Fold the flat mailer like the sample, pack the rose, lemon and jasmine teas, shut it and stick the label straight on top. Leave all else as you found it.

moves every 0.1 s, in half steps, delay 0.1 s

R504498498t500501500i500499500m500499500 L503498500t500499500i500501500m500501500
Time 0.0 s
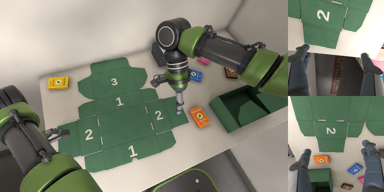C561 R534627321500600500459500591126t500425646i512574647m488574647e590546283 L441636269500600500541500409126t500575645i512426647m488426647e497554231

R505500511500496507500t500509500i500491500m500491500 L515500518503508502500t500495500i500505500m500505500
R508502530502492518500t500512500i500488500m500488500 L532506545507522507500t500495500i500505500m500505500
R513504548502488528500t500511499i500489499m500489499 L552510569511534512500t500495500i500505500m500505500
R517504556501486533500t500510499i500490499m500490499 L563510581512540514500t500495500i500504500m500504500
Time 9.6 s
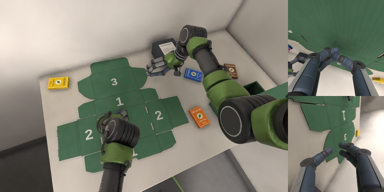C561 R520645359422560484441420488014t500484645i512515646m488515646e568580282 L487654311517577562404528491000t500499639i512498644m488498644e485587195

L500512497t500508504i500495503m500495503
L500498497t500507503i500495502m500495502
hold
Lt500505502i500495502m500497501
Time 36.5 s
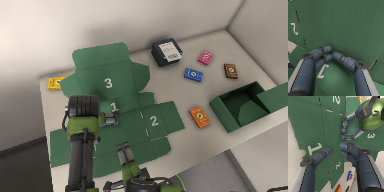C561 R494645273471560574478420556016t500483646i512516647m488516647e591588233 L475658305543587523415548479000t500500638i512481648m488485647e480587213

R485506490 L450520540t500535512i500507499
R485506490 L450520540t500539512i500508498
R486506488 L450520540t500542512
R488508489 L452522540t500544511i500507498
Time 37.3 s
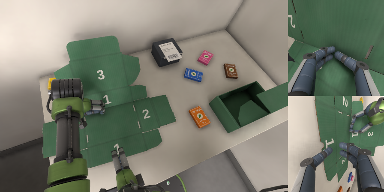C561 R490647269470560574477420555016t500483646i512516647m488516647e588588234 L464656316543587524415548479003t500507641i512488646m488485647e476585224

hold
hold
L500528493
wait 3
R497502505
hold
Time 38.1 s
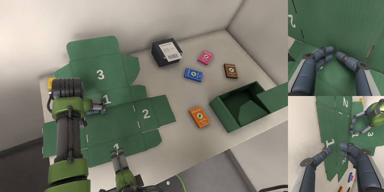C561 R490647268470560574477420555016t500483646i512516647m488516647e588588234 L464656316542587524414547479005t500508641i512486646m488485647e476585224

hold
hold
R518494515500492503500t500496500i500504500m500504500
R538486529502486504500t500487500i500512500m500512500
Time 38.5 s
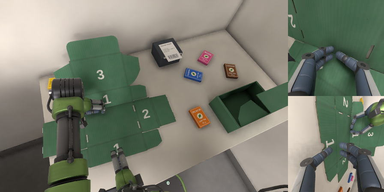C561 R490647269470560574477420555017t500483646i512516647m488516647e589588234 L464656316542587524414547479005t500508641i512486646m488485647e476585224

R554482541502482504500t500480500i500520500m500520500
R558478546502480501500t500475500i500525500m500525500 L502524494
R555478551501482496500t500474500i500527500m500527500 L510502497
R548478553501484491500t500473500i500528500m500528500 L518478498499500502500
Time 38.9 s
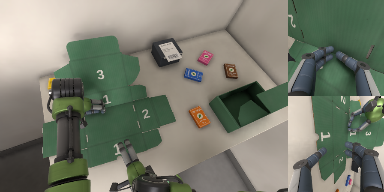C561 R499644275461559571473419552062t500459646i512539647m488539647e601587231 L464656316542587524414547479006t500509642i512486646m488485647e476585224

R540480558497484490500t500475499i500528499m500528499 L525464478506496512500
R535480559496484492500t500480500i500522499m500522499 L526460460517494522500
R523486541496488495500t500487499 L520470458516494519500t500519501
R513490519 L512480472t500505500
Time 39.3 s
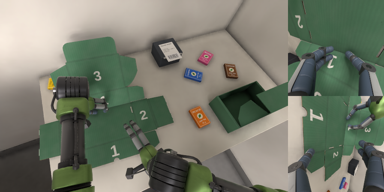C561 R506641285457562565464422551125t500429646i512571647m488571647e604586227 L468650313535589529411541479040t500543649i512486646m488485647e479587214

Lt500480499
Rt500499500 Lt500473497
Lt500476496
hold
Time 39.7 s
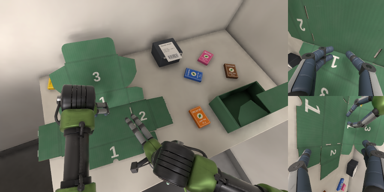C561 R507640287456563565462422550126t500425645i512574646m488574646e604586227 L469648311532589532411540479022t500525648i512486646m488485647e480587211

R500500497
hold
R502500494 Lt500499500
R502500494 Lt500499500
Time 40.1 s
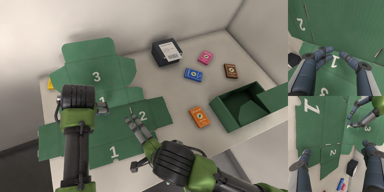C561 R507640287456562565463422550126t500425645i512574646m488574646e604586227 L469648311532589532411540479014t500517646i512486646m488485647e480587211

hold
hold
R502498501 L502500497503500502500t500499500i500501500m500501500
R509494521496492499500 L510498485511496512500t500495500i500505500m500505500
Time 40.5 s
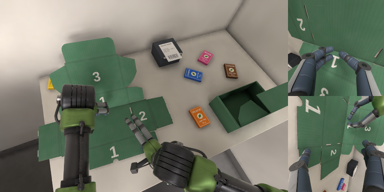C561 R507640286456562565463422550126t500425645i512574646m488574646e604586227 L469648311532589532411540479013t500516646i512486646m488485647e480587211

R517488542493484500500 L518498471518492523500
R522484552493480503500 L523498460525490530500t500495500i500505500m500505500
R522484552496478509500 L526498457530488534500t500495500i500505500m500505500
R519486550496478512500 L526498457532488535500t500495500i500505500m500505500
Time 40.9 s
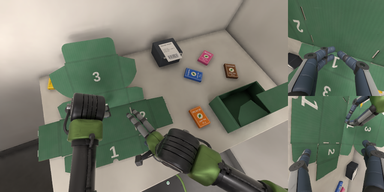C561 R509638293451564558459424549126t500425645i512574647m488574646e603586224 L471648307519589542407530479003t500510646i512491647m488491647e481588198

R517486549500478514500 L526500460530488534500t500497499i500502499m500503499
R515488548502480514500 L526502460527488534500t500487494i500510496m500510496
R515488548506480516500 L525506461526488536500t500477486i500518490m500518490
R515490548508482516500 L525524461530488534500t500472481i500523487m500523487
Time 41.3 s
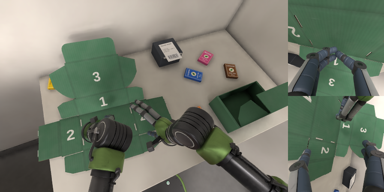C561 R512636301438560551459420544126t500425645i512574646m488574646e600586220 L475648300498582558404514476000t500503644i512496645m488496645e478586187

R517490546512486518500 L523542465531492529500t500479486i500518490m500518490
R517490546515488518500 L514546473523496519500t500488493i500512494m500512494
R515488548515488518500 L508536486t500495497i500505498m500505498
R517486556513484516500 L503528495t500501500i500501500m500501500
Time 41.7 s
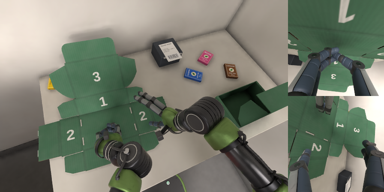C561 R514634309428550548464414535126t500425645i512574647m488574646e598586219 L478654295483570569404503473000t500499641i512499644m488499644e474586186

R518484564511482512500 L498526499t500506502i500496502m500496501
R518484569509480511500 L487528505i500495503m500496501
R512484572509480509500 L472526512i500494503
R506484575506478509500 L461526521t500504501i500494504
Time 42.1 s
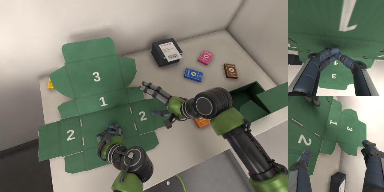C561 R517631319419541542468409526126t500425645i512574647m488574646e591587224 L478655295482568571404503473000t500503642i512499642m488497645e474586186

R499482578505478506500 L452526527i500494504
R491480579505478506500 L449524530t500505502m500497501
R483480576504478505500 L452524527i500494505
R479480575503478507500 L467522516t500505502
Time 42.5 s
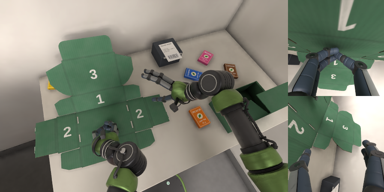C561 R517628330413536534469407519126t500425645i512574647m488574646e587588234 L473655299483569571404503473000t500503641i512498641m488496645e476586187

R475480573503478507500 L483520503
R475480573504478508500 Lt500505502
R472480571505478506500 Li500494505m500500501
R472480571505478506500 Lm500501500
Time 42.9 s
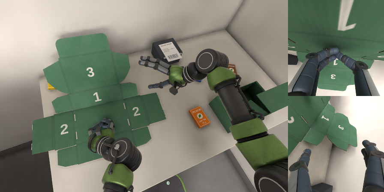C561 R513624344407530521472405512126t500425645i512574647m488574646e582585254 L470655301483569570404503473000t500507643i512498641m488494646e477586188

R472478571504478505500
R472478571504478505500 Lt500490494i500502501m500510495
R472478571504478505500 Lt500479487i500511497m500518490
R473480569505478506500 Lt500477484i500514495m500520489
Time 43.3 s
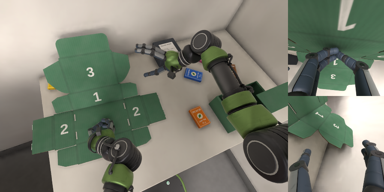C561 R509620356404526509474404506126t500425645i512574647m488574646e578579271 L470655301483569570404503473000t500505641i512498641m488498645e477586188

R473480569505478506500 Lt500485491i500509498m500512493
R473480569505478506500 Lt500493496i500504501m500506497
R473480566504480505500 Lt500499500i500499504m500501500
R481484548502486504500 Lt500505503i500494506m500496502
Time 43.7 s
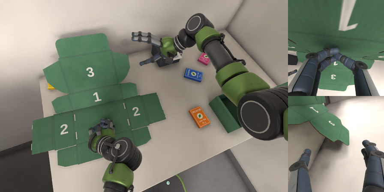C561 R504617368402522497478402500126t500425645i512574647m488574646e574568290 L470655301482569570404503473000t500503640i512499640m488500644e477586188

Lt500507503i500492507m500495502
hold
hold
Li500492506
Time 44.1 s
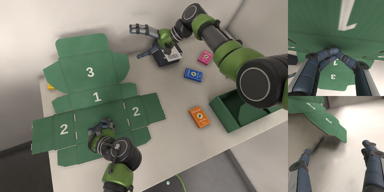C561 R503615372402520492480402498126t500425645i512574647m488574646e573563296 L470655301482569570404503473000t500509643i512498641m488495646e477586188

Lt500489494i500500502m500508496
Lt500477487i500510497m500518491
Lt500474483i500515494m500521488
R494500501 Lt500483489i500510497m500515492
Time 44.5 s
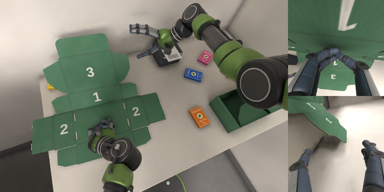C561 R503615372402520492480402499126t500425645i512574647m488574646e573563296 L470655301482569570404503473000t500503640i512499640m488500644e477586188

R494500501 L493518495t500491494i500505500m500508495
Lt500497498i500500503m500503498
Lt500502501i500496505m500498501
Lt500507503i500491507m500494503
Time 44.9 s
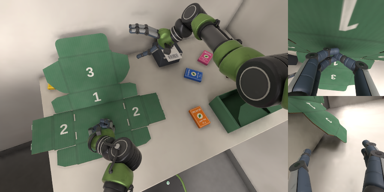C561 R502615373402521492480402499126t500425645i512574647m488574646e572563296 L470656301482569570404503473000t500504640i512499640m488500644e477586188

Lt500506503
hold
hold
Lt500496498i500494505m500504498
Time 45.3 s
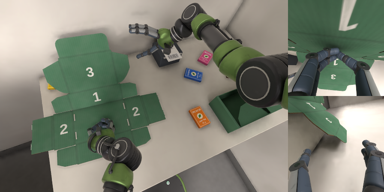C561 R502615373402521492480402499126t500425645i512574647m488574646e572563296 L470655301482569570404503473000t500510643i512499640m488495646e477586188

Lt500484491i500503501m500513493
Lt500475483i500511496m500521488
Lt500480486i500509497m500517490
Lt500489493i500504501m500510495
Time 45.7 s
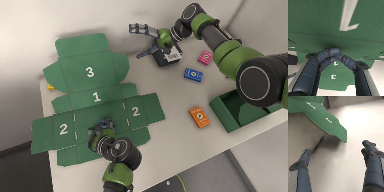C561 R502615373402521492480402499126t500425645i512574647m488574646e572563296 L470656301482569570404503473000t500502638i512500639m488501643e477587188

Lt500496497i500499503m500504498
Lt500501501i500495506m500499501
Lt500506504i500490508m500494503
Lt500506504m500494503
Lm500495502
